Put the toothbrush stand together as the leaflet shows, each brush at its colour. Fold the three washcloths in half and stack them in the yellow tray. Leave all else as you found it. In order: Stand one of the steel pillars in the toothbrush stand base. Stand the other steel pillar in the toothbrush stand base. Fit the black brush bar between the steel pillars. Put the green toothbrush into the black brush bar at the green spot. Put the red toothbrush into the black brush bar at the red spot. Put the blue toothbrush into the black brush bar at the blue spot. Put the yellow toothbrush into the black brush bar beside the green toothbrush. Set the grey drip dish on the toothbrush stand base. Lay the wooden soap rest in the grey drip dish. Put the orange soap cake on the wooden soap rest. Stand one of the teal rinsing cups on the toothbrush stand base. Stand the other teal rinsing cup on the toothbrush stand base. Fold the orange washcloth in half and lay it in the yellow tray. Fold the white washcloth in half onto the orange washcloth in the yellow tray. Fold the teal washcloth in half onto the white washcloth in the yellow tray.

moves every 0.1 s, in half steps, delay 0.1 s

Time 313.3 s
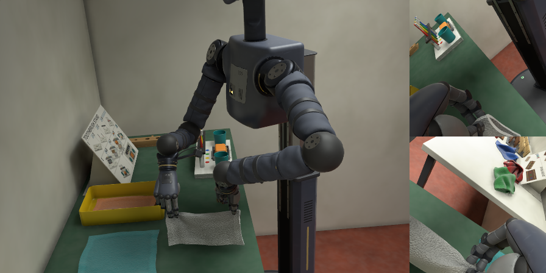C523 R461693558500600501496501400002t517540623i523557625m506556625r490543556l478542551e472665658 L509693553500600500496500400001t516445620i523429625m507429624r490457556l478458551e561612484

R487478508 L489480512
R489478509 L489480512500498500500
R493484507 L491482509
hold
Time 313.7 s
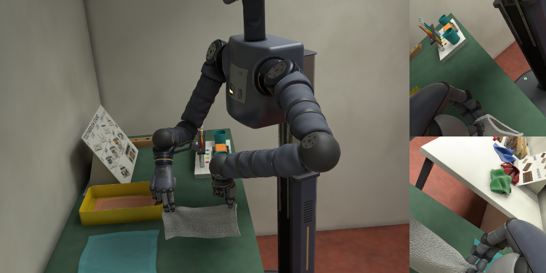C523 R459688560500600500497500400002t517540623i523557625m506556625r490543556l478542551e470664659 L507688555500600500497500400001t516445620i523429625m507429624r490457556l478458551e559612484

hold
R500500500
hold
hold
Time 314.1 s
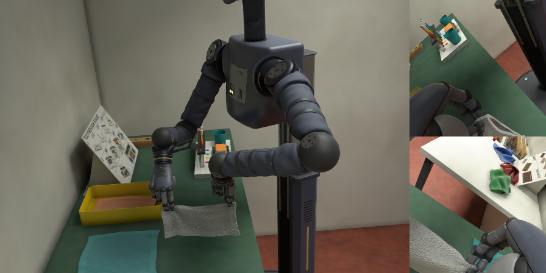C523 R458688560500600500497500400002t517540623i523557625m506556625r490543556l478542551e470663659 L507688555500600500497500400001t516445620i523429625m507429624r490457556l478458551e559612484

hold
hold
hold
hold
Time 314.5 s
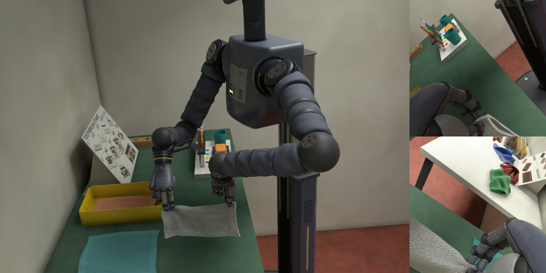C523 R458688560500600500497500400002t517540623i523557625m506556625r490543556l478542551e470663659 L507688555500600500497500400001t516445620i523429625m507429624r490457556l478458551e559612484

hold
R498498503 L498498503
R490492515500498503500 L488494516502500501500
R479486529 L478488531
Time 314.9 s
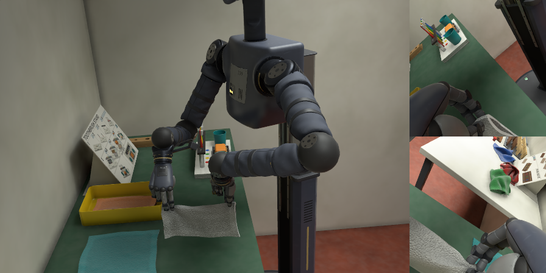C523 R458687561500600500497500400002t517540623i523557625m506556625r490543556l478542551e469663659 L506687556500600500497500400001t516445620i523429625m507429624r490457556l478458551e559612484

R472484536500500503500 L473484537502498501500
R472486536502500504500 L472484539e456510503
R474486536 L474484540
R474484536503498502500 L475484539502500501500
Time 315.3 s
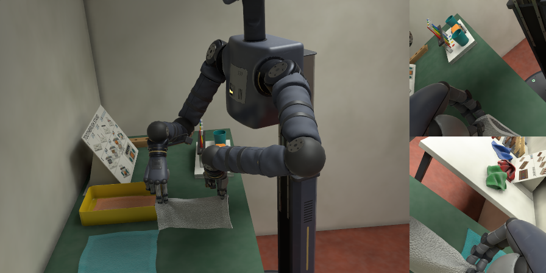C523 R452684569497600501497501400002t517540623i523557625m506556625r490543556l478542551e466662666 L500684565499600501498501400001t516445620i523429625m507429624r490457556l478458551e548616485

R474484536 L474484536503498502500
R474484536500498503500 L473484537
R473484537502498504500 L475484539
R473484537 L475484539503500500500
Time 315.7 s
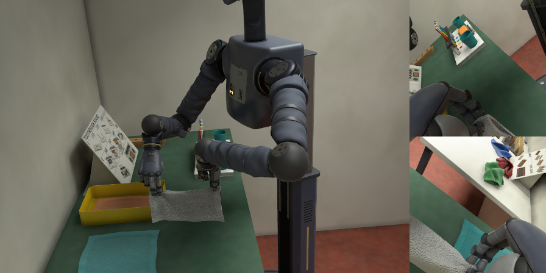C523 R447681576495600502499502400002t517540623i523557625m506556625r490543556l478542551e463660671 L495681572499600502498502400001t516445620i523429625m507429624r490457556l478458551e542618486

R473484535500500503500 L473486537503498500500
R472486536502500504500 L472486539502498501500
R466492544503498502500 L465490546
R457496553503498502500 L458496556503498502500
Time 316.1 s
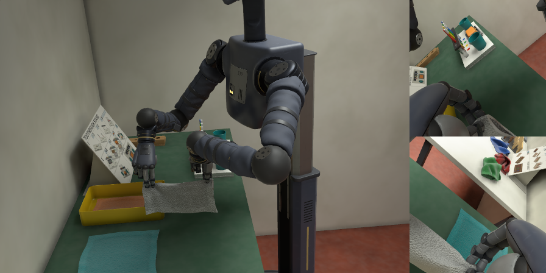C523 R439677586492600504499504400002t517540623i523557625m506556625r490543556l478542551e460657679 L487678582498600503499503400001t516445620i523429625m507429624r490457556l478458551e529622491

R452498557504498505500 L454498561
R451498558 L452498561503498502500
R454498558502500504500 L453498560503500502500e437512541
R454498558505500503500 L454498561505500503500
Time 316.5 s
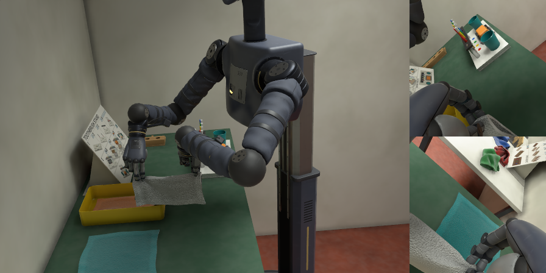C523 R429677598489599506500506400002t517540623i523557625m506556625r490543556l478542551e458653689 L477677595497600506500506400001t516445620i523429625m507429624r490457556l478458551e514627500

R454498558505498503500 L454496561503498502500
R452498557504498505500 L453498560503498502500
R452498557 L453498560503498502500
R454498558502498504500 L454498561503498502500
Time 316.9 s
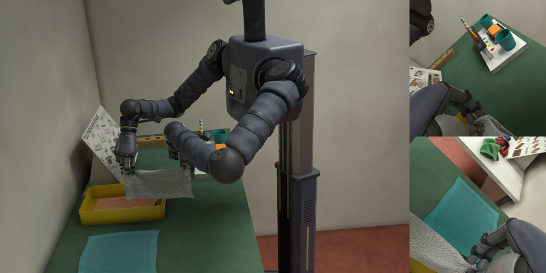C523 R418677611486599508501508400001t517540623i523557625m506556625r490543556l478542551e457648698 L467677608496600508501508400001t516445620i523429625m507429624r490457556l478458551e503630510

R454496558504498505500 L454496561503498502500
R452498557505500503500 L454498558505498503500
R452498550505500503500 L454498548
R454500541 L455500539503500502500
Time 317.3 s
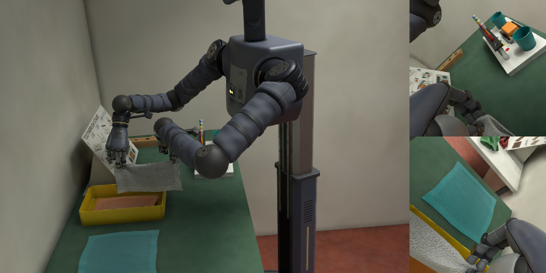C523 R408676623484598511501511401001t517540623i523557625m506556625r490543556l478542551e457643704 L456677621495599510502510401001t516445620i523429625m507429624r490457556l478458551e494631522

R453500535502500504500 L455500536503500502500
R454500534504500505500 L455502536504500501500e474498543
R455500536504500505500 L453500538506500502500e474496543
R455500536504500505500 L453500538
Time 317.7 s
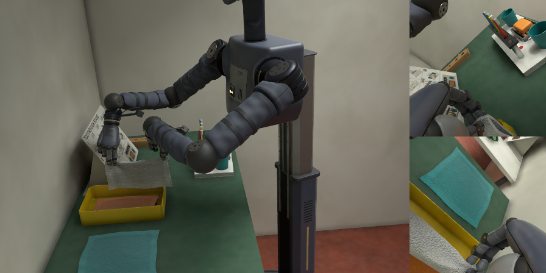C523 R397676631481597513501513401001t517540624i523557625m506556625r490543556l478542551e455641706 L446677629494599513502514401001t516445620i523429625m507429624r490457556l478458551e488631532

R453500535504500505500 L455500536503500502500
R454500534 L456500535503498502500
R461502527503500502500 L461504527503498502500
R466504517 L467506518e486492530
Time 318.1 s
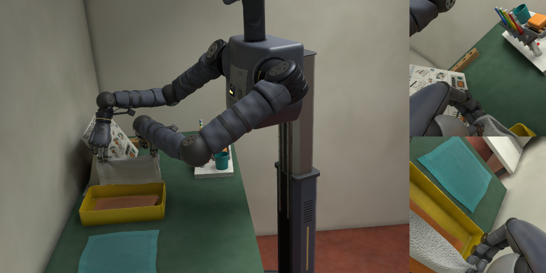C523 R388677638478596515501516401001t517540624i523557625m506556625r490543556l478542551e453638705 L436677637493599515503516401000t516445620i523429625m507429624r490457556l478458551e484631542

R469506512503500500500 L469506512502500501500e485482524
R470508511503500500500 L470508511504500501500e488488524
R480516508 L481516506
R490524503 L492524504
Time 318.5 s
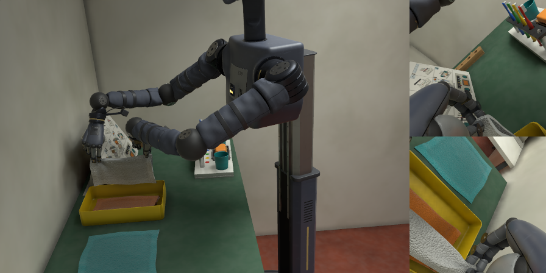C523 R382678641479596517501517401001t517540624i523557625m506556625r490543556l478542551e451637703 L430679639493598517503518402000t516445620i523429625m507429624r490457556l478458551e482629546

R497528500 L497528500
R500526500 L498526499
R500516500 L500516500
hold
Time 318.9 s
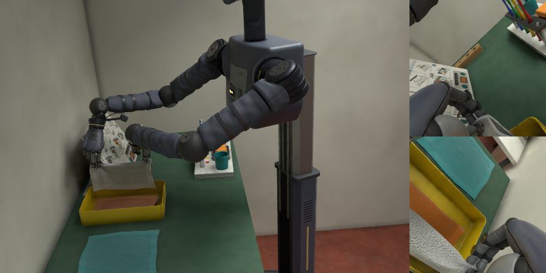C523 R381684641479596517501517401001t517540624i523557625m506556625r490543556l478542551e452639702 L429685639492598518503518402000t516445620i523429625m507429624r490457556l478458551e483632549

hold
hold
hold
hold
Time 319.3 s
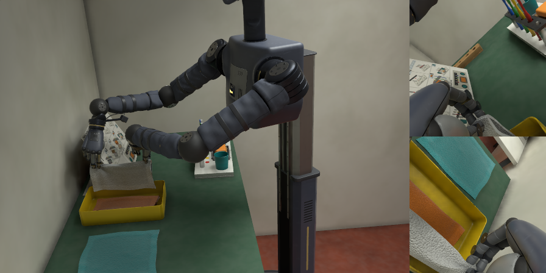C523 R381684641479596517501517401001t517540624i523557625m506556625r490543556l478542551e452639702 L429685639492598517503518402000t516445620i523429625m507429624r490457556l478458551e483632549

hold
L501498498
hold
hold
hold
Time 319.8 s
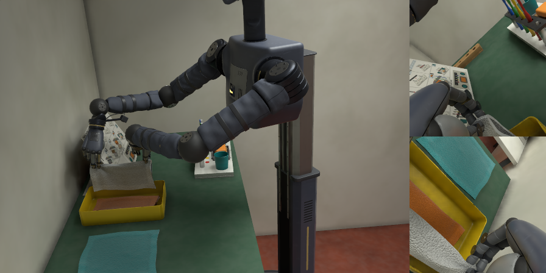C523 R381684641479596517501517401001t517540624i523557625m506556625r490543556l478542551e452639702 L429685639492598517503518402000t516445620i523429625m507429624r490457556l478458551e483632548

hold
hold
hold
hold
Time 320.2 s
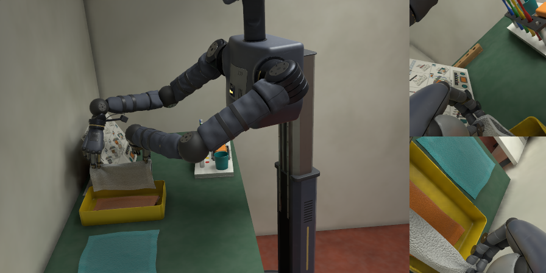C523 R381684641479596517501517401001t517540624i523557625m506556625r490543556l478542551e452639702 L429685639492598517503518402000t516445620i523429625m507429624r490457556l478458551e483632548

hold
R502508501 L502508504
R502516504500498500500 L504516508500498500500
R502518504500496500500 L505518511
R502518504 L503518510500498500500
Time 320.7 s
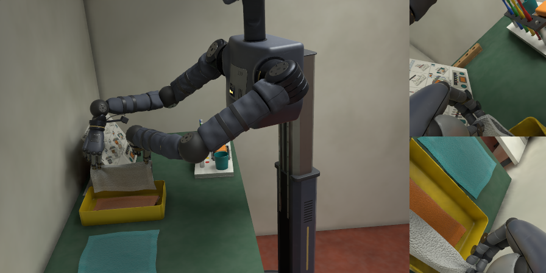C523 R381686641479596517501517401001t517540624i523557625m506556625r490543556l478542551e452640702 L430686640492598517503518402000t516445620i523429625m507429624r490457556l478458551e483633549

R504518505500498500500 L504520508500496500500
R503518502500496500500 L504518508
R502516497 L503516502
R502516494 L502516494
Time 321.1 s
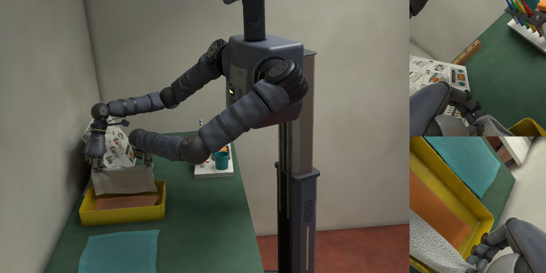C523 R382690642478596516504517402001t517540624i523557625m506556625r490543556l478542551e453641702 L430690642492598517506518402000t516445620i523429625m507429624r490457556l478458551e484635551

R500516493 L501516488
R500514490 L501514488
R500512486 L500512486
R502508484500502503500 L502510484
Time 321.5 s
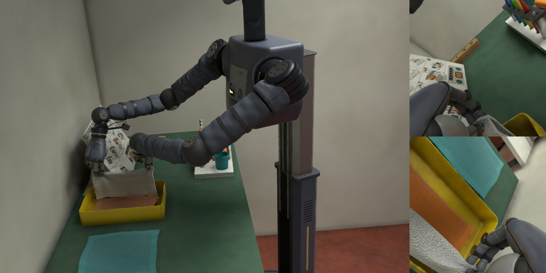C523 R382693641478596516504517402001t517540624i523557625m506556625r490543556l478542551e453642700 L431694640492598517506518402000t516445620i523429625m507429624r490457556l478458551e485637551

R502508484 L501508481
R502508484500502500500 L501508481500502500500
R499508484 L503508482
R499508484 L501508481500502500500
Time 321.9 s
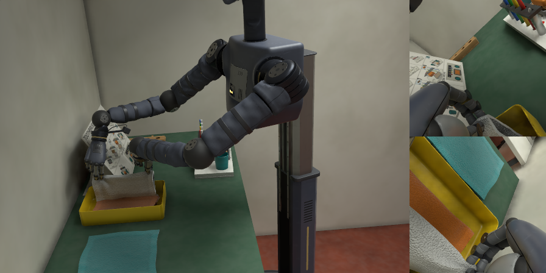C523 R382695637478596516502517402001t517540624i523557625m506556625r490543556l478542551e453643698 L431696636492598517505518402000t516445620i523429625m507429624r490457556l478458551e487638549

R500512483500502500500 L499512480
R501516481 L501516478500502500500
R501518481 L502516480
R501516481 L502516480500502500500
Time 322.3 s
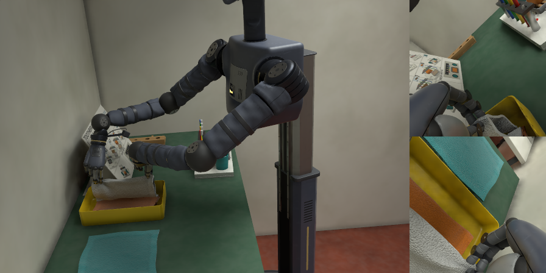C523 R382698633478596516502517401001t517540624i523557625m506556625r490543556l478542551e453644695 L431699632492598517504518402000t516445620i523429625m507429624r490457556l478458551e488640547

R501516481500502500500 L501518478
R501518481 L501518478e503502492
R502518484 L501518481
R502518484499500502500 L502518484497502500500
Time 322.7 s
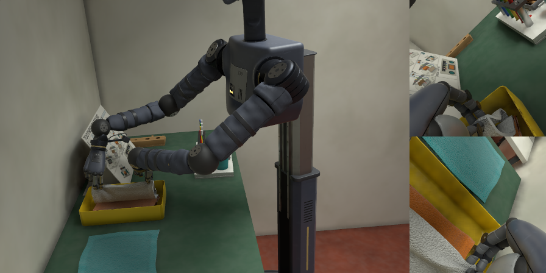C523 R382702629479596517501517401001t517540624i523557625m506556625r490543556l478542551e452646691 L431703628492598517503518402000t516445620i523429625m507429624r490457556l478458551e490641545

R500518483 L502518484
R500518486 L502516484
R500516486 L500518483
R500516483 L502518484
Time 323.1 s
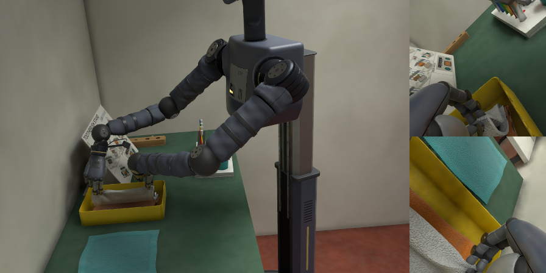C523 R382706626478596516501517401001t517540624i523557625m506556625r490543556l478542551e453647688 L431706624492598516502516401000t516445620i523429625m507429624r490457556l478458551e491642544

R500518483497500500500 L502518484498498499500
R500516486 L500516486
R501510491 L501510491
hold
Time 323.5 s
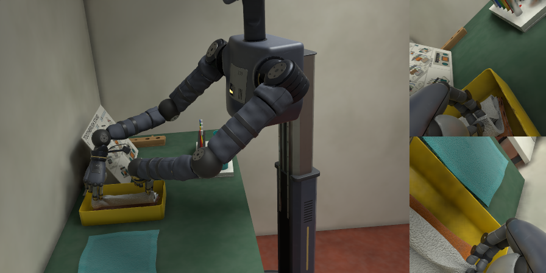C523 R383710622478597515501515401001t517540624i523557625m506556625r490543556l478542551e453649685 L431711620493599515503516401001t516445620i523429625m507429624r490457556l478458551e492644544

hold
hold
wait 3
L499500502
hold
